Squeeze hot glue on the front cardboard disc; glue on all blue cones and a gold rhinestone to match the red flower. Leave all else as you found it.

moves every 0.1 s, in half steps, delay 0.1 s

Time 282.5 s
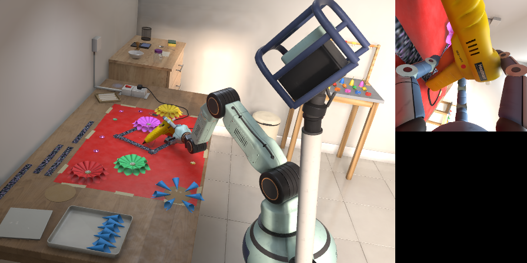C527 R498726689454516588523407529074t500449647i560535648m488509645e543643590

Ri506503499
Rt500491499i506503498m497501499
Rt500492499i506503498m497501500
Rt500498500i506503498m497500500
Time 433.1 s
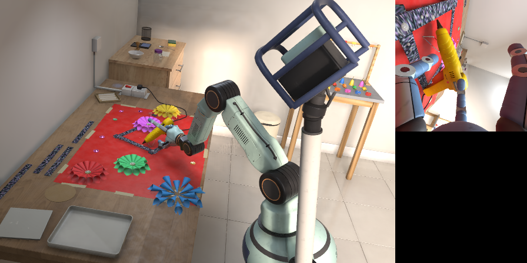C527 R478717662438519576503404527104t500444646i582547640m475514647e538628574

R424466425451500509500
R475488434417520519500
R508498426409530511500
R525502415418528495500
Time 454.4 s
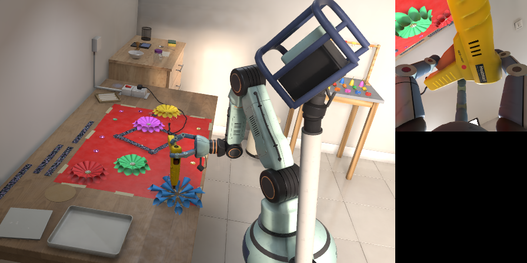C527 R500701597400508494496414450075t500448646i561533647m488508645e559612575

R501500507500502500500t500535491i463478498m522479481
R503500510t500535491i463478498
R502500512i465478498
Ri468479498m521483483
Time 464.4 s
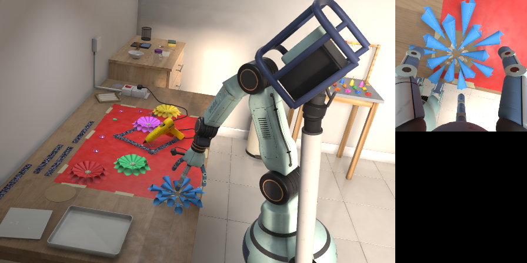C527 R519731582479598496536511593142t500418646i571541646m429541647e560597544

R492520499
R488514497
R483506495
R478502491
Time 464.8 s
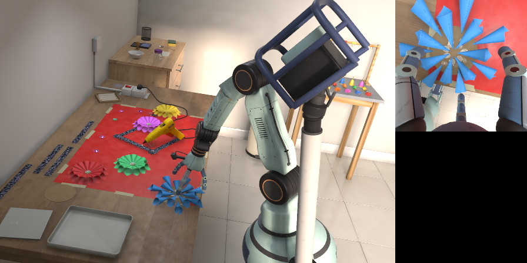C527 R517735581480598497536510593142t500418646i571541646m429541647e557599546

R472500489
R470500488
R471500491
R473498491
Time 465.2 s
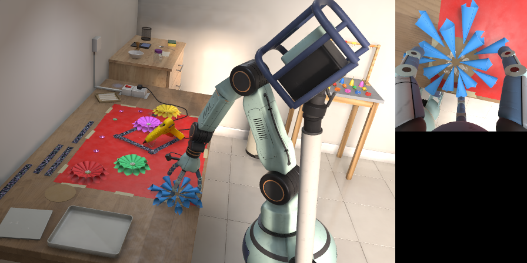C527 R511735579480598497536510593142t500418646i571541646m429541647e554600545

R481498493
R489498496
R500488500
R510476496
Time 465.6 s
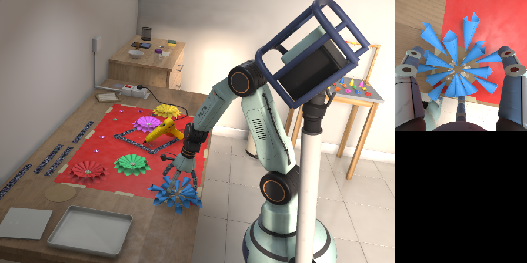C527 R508734578480598497536510593142t500418646i571541646m429541647e554600544

R523474459
R530484419
R535494400
R533506406
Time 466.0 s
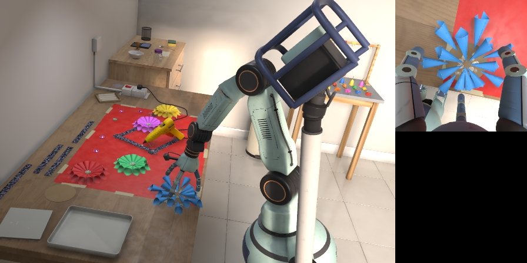C527 R513730566480598497536510593142t500418646i571541646m429541647e562595535

R517516446
R501522486
R491522505
R488514508
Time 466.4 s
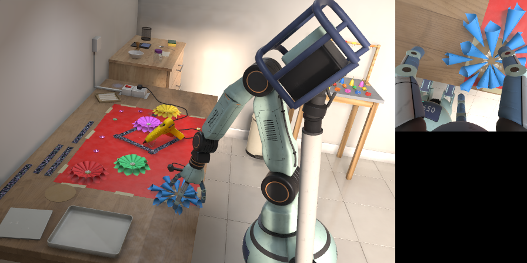C527 R516733557480598497536510593142t500418646i571541646m429541647e560595534

R486506509
R480502513
R474500516
R472500517
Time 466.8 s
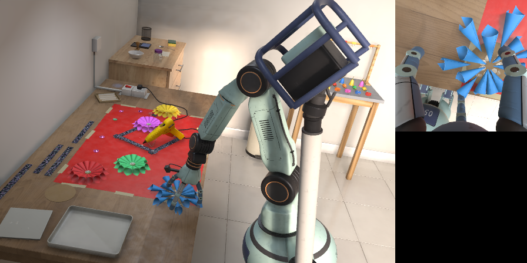C527 R512735559480598497536510593142t500418646i571541646m429541647e557597536

R474500517
R477500515
R483498510
R489496506
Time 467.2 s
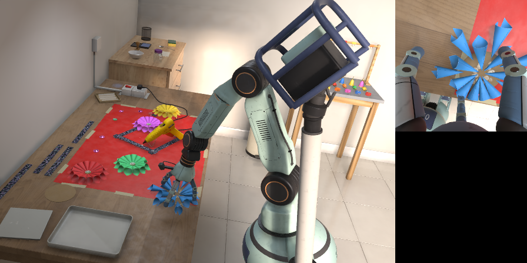C527 R507735563480598497536510593142t500418646i571541646m429541647e555598538

R500486500
R506478496
R506482496
hold
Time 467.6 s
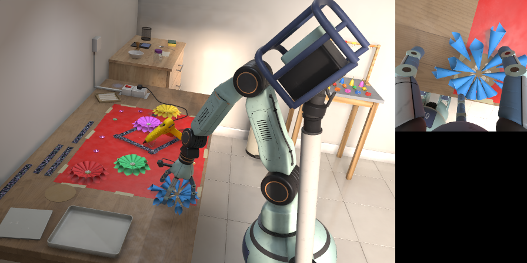C527 R507731563480598497536510593142t500418646i571541646m429541647e558597536

hold
hold
R495494539
R490490578
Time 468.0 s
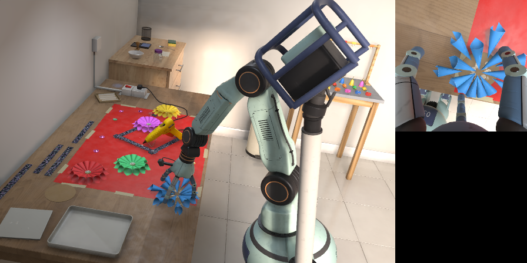C527 R507731563480598497536510593142t500418646i571541647m429541647e557597537

R489492592
R487496592
R490498591
R489498592
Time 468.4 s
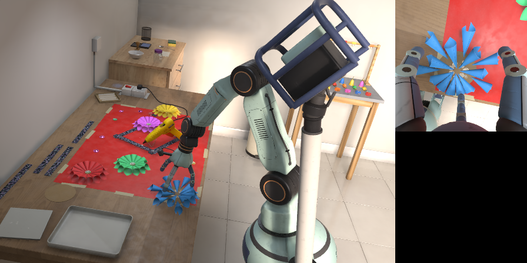C527 R504729583480598496536511593142t500418646i571541646m429541647e554601547

R490504591
R489510582502500501500
R492516548
R496522511
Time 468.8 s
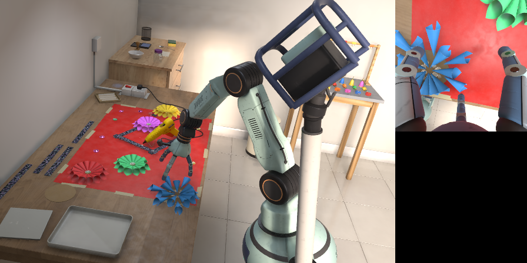C527 R502731602480598496536511593142t500418646i571541646m429541647e550606556

R497520492
R494514487
R493506480
R491502473
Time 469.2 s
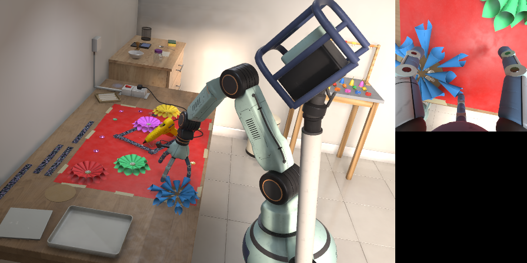C527 R501735600480598497535510593142t500418646i571541646m429541647e549607556

R492500467
R490500466
R490500466
R492500471
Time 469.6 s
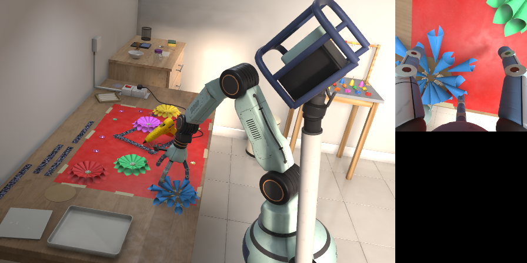C527 R499735593480598497535510593142t500418646i571541646m429541647e548606552

R494500478
R496498488
R501486498
R504476506
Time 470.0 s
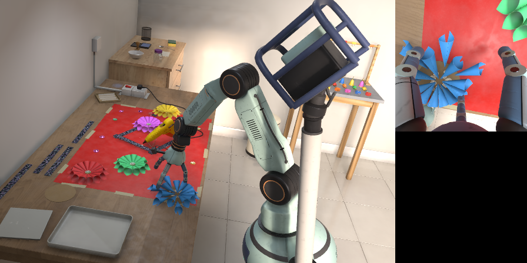C527 R498734589480598497535510593142t500418646i571541646m429541647e549605550

R502482505
hold
R499500502
hold
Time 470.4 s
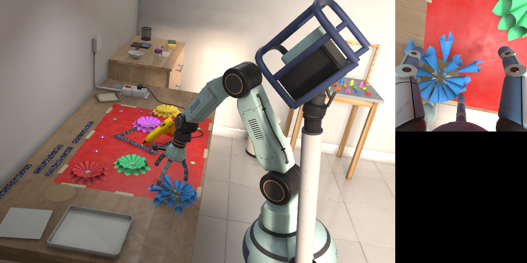C527 R498731590480598497536510593142t500418646i571541646m429541647e550604550

R500498500
R500490500
R500482500
R500474500
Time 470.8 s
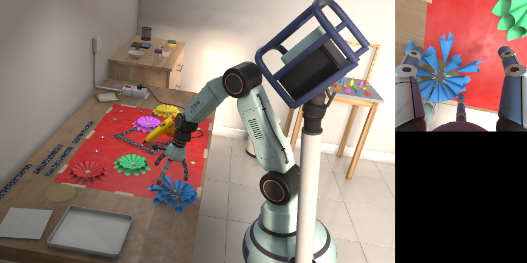C527 R498730590480598497535510593142t500418646i571541646m429541647e551603549

R500470500
R500482500
R500494500
hold
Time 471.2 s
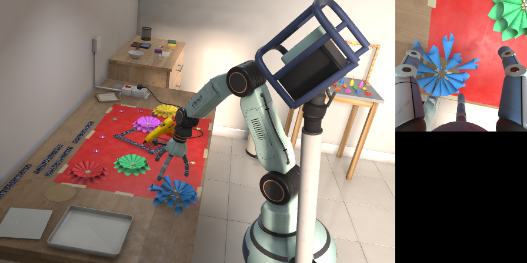C527 R498725590480598497535510593142t500418646i571541646m429541647e553601547

hold
Rt500497498i506503497m498501499
Rt500501500m506496503
Ri506503497
Rt500503501i503502498
Rm506496502
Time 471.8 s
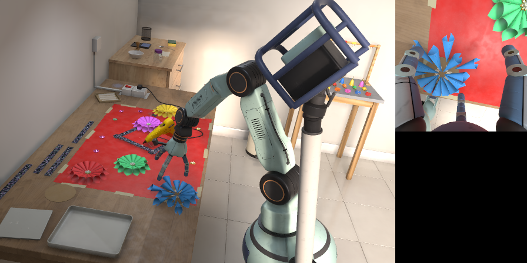C527 R498725590480598497535510593142t500418646i577544644m434538649e553601547

Rt500502500m506496502
Rm507497502
Rt500502501m507497502
Rt500503501m507497502
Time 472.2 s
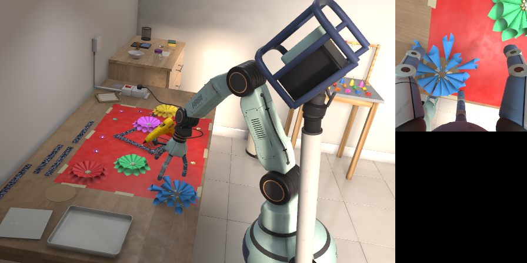C527 R498725590480598497535510593142t500421646i578545643m440535651e553601547

Rm506496502
Rt500501500m506496501
Rt500501500m506496501
R499498502t500501500m506496501
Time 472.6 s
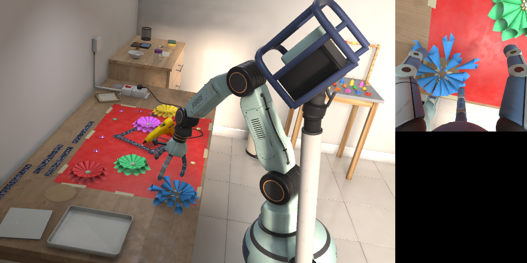C527 R498725590480598497535510593135t500423647i578545643m447530653e553601547

R498488516509494499500t500502500m507496501
R493476538521488502500m507496501
R477464573538482507500t500502501m507496501
R459458604555480513500t500503501m506497500
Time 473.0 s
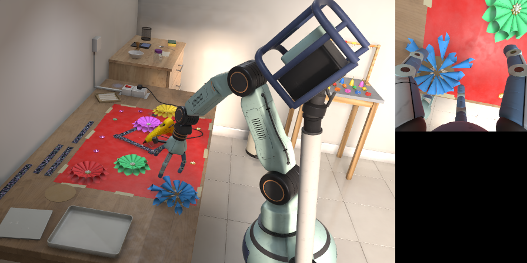C527 R497721597478597507529500596128t500425647i578545643m455526654e554600546

R439452609558486523500
R426452604553496530500
R425478608549502533500t500501500m502498500
R427508613549504534500t500501500m502498500
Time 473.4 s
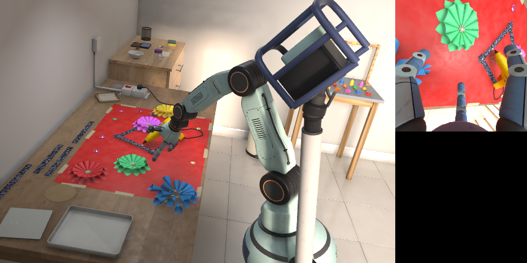C527 R483711621461582541525466591123t500428648i578545643m460524654e551603549

R436514608553498530500t500501500
R443502594559488519500t500501500
R446486567569470500500t500501500m501500500
R450476540576458483500t500501500m501500499
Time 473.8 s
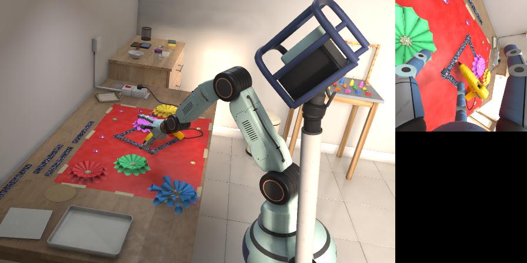C527 R469712644446553565527438573121t500429648i578545643m461522654e541615560

R452480522579456475500t500502500
R464492516572462475500m501499499
R502518529553480487500m502499499
R545540548530498501500t500502500m503498499
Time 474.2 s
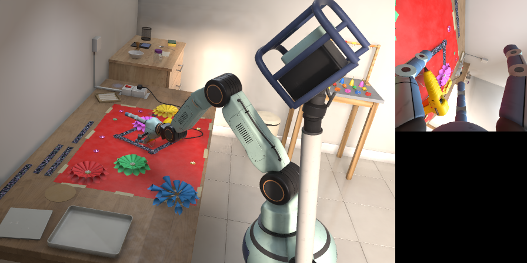C527 R460708649433527569496406533118t500431648i578545643m463521653e536623566

R583546563512512507500
R604544567501518509500m503498499
R614540565494522509500t500502500
R615536563494522510500m503499499
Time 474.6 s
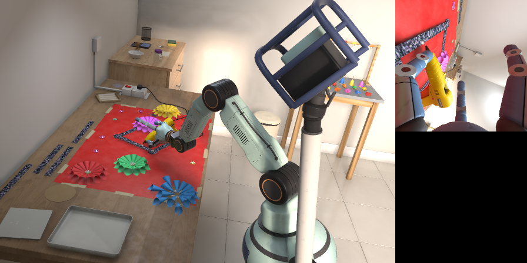C527 R479717663438518576503403526115t500433648i578545643m466520652e539630577

R612536555492522510500m503499499
R603532545493520508500t500502500
R581524530495516507500m502498499
R549514517496510505500m502498499
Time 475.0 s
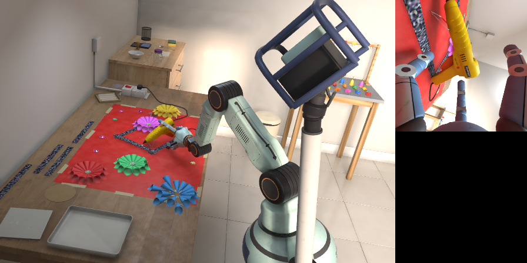C527 R502724674449519584514406530111t500435648i578545643m469518651e545634586

R522508509497506501500t500502500
R506502502m502499499
Rm502499499
Rm502499499
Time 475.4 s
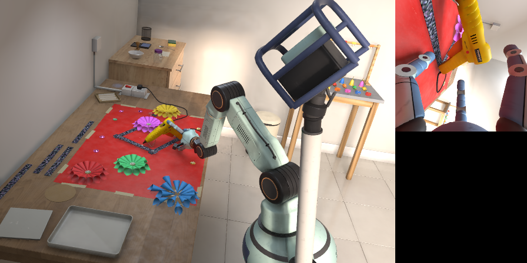C527 R507726675452519585516406530107t500437648i578545643m471516649e546634586

R500500500t500501499m502499499
Rm502499499
Rt500501500m502499499
Rt500503500m502499499
Rm502499499
Rm502499499
Rt500502499
hold
Rt500502499
hold
Rt500501500
hold
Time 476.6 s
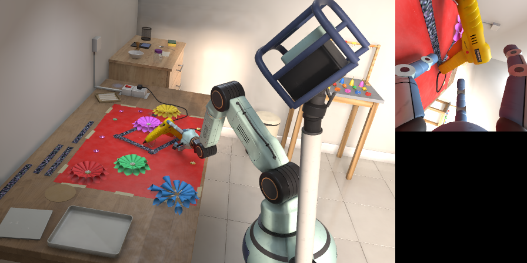C527 R507726675452519585516406530101t500444647i578545643m475514647e546634586

hold
R497502507
R491504516
R484506530501498503500
R476508544
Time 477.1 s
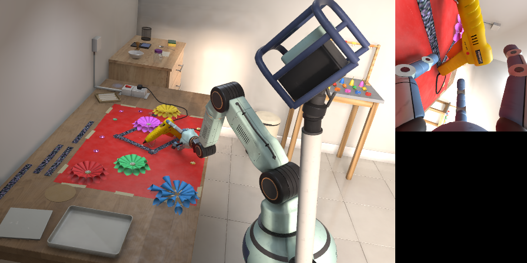C527 R505726679451519585517406530101t500444647i578545643m475514647e546636588

R472508549
R473504547
R481500531
R491502518
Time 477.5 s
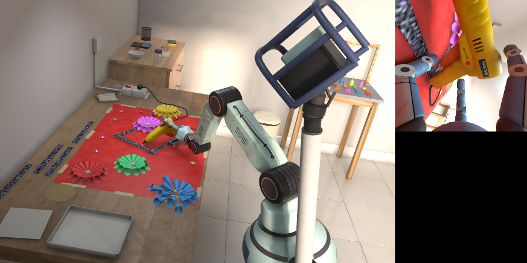C527 R500728689451518585517406530101t500444647i578545643m475514647e545642591

hold
R499500502
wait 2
Rt500503500i489494504m506497500
hold
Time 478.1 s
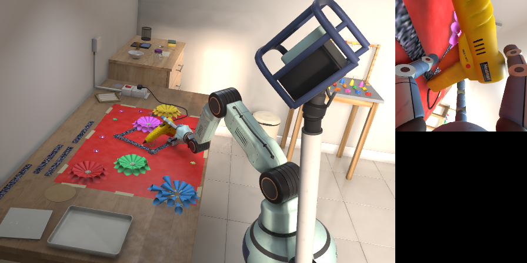C527 R499728690451518585517406530100t500444647i578545643m475514647e545643591

Ri490494503
Ri494496501m506497499
Rt500501500i495497500m506497499
Rt500497500i499499500m502499499
Rt500501500i494497502m505496497
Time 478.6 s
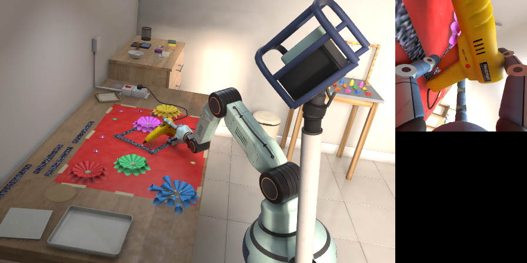C527 R499728690451518585517406530085t500446647i566538646m482511647e545643591

Rt500505500i490494504m509494495
Rt500508500i487493504m511493494
hold
R500502500
hold
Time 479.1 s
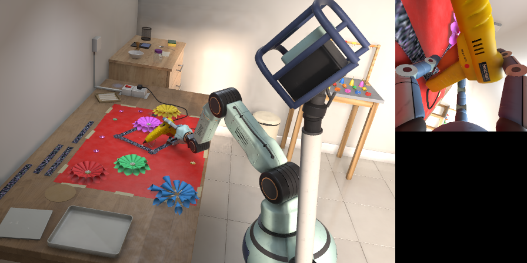C527 R499727690451518585517406530081t500448647i564537647m484510646e545643591

Rm509493496
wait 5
R499482502
R500454500
R501412492503496499500t500508499i491496502m507494496
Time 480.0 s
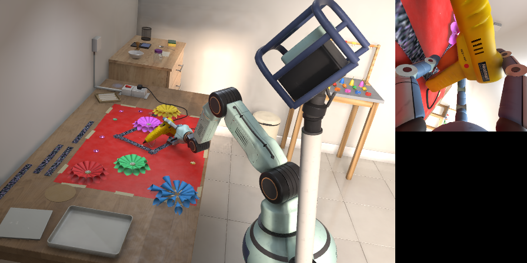C527 R499725690451519585516406530080t500446647i563535648m485509646e546639590

R503386475508490497500
R501384442516476487500
R495400410524462477500i492497502m506495497
R490428384527452474500
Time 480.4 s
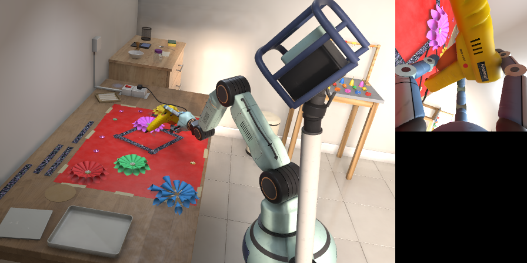C527 R499702680441515580505403523079t500446646i562535648m485509646e552620579

R485454369528446472500
R486474361526444474500
R490486358523444479500i493496502m505494497
R495494356522446483500
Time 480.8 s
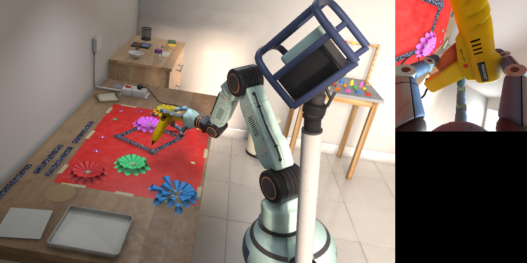C527 R495693651418516555481402500080t500446646i563535648m485509646e558609569

R501498356519446486500
R508498357517446490500
R512498361517448494500
R518494358520448499500
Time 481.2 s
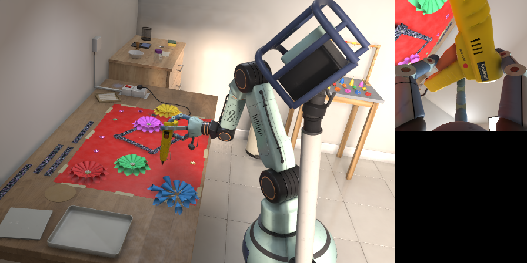C527 R496692619405519523476406477080t500446646i563535648m485509646e562603562

R522492364520450504500
R520504392522458509500
R513522425523468511500t500509500i494496501m504494497
R504540463514480508500
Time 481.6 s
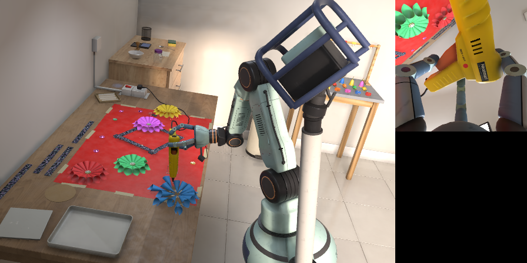C527 R500692592401514494490411456080t500446646i563535648m485509646e562603563

R502544490
R501528498
Rm503494498
hold
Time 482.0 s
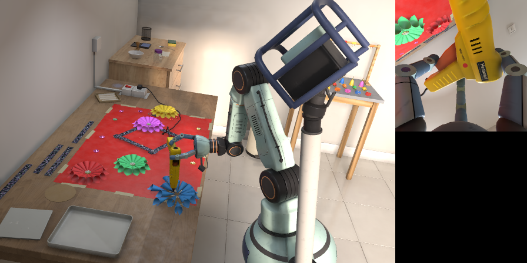C527 R500699589401512489494412452080t500445646i563534648m485508645e560608569

hold
hold
hold
R500506500
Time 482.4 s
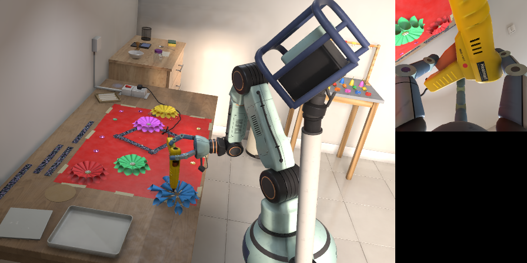C527 R500699589401512489494412452080t500445646i563534648m484508646e560608569

R499510497502502501500
R497510497
R497510497
hold
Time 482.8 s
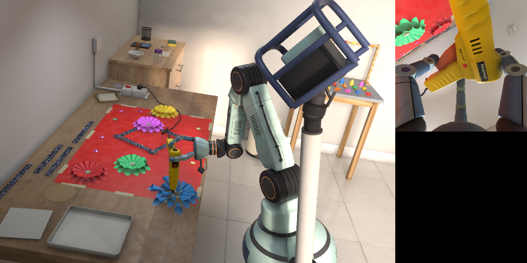C527 R499701589401512490494413451080t500445646i563534648m484508646e558610570

R500500500500500500500
hold
hold
hold
R502500505t500513499i490494502m507492496
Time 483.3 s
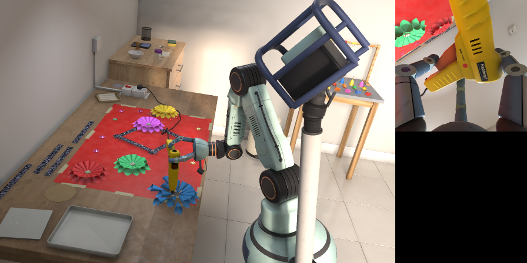C527 R499701589401512490494413451080t500445646i563534648m484508646e558610570

R503500508t500524497i475486502m518486488
R503500510t500534493i461478499m527481478
R500500511i461478499
R501498509i462478499m525484481
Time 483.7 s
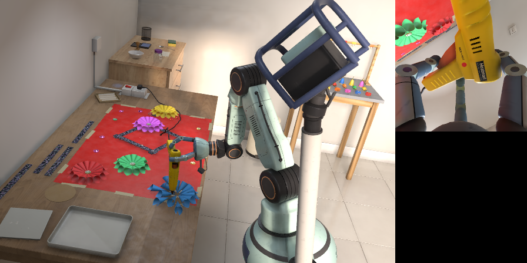C527 R500701591401512490494413451071t500450646i559533648m488504643e559610571

Ri464477499m524486483
Rm523487484
R500500500m522488485
hold
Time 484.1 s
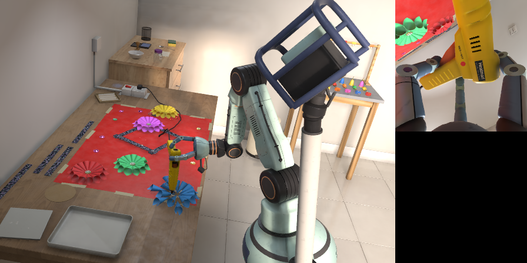C527 R500701591401512490494413451068t500451646i558532648m489503643e559610572

hold
hold
Ri466477498m520488485
R507500494t500520496i475482500m513491491
R515500484t500515498i483486501m508494495
